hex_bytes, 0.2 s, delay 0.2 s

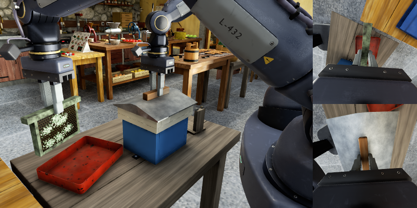R 5 234 734, 0 100 0, -76 0 65, 22. L -245 206 503, 0 100 0, -92 0 38, 19. Base. Camera 452, 1 36 93, 100 -2 0

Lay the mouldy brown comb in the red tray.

80080080080080080095F800800800800800800FFF800800800
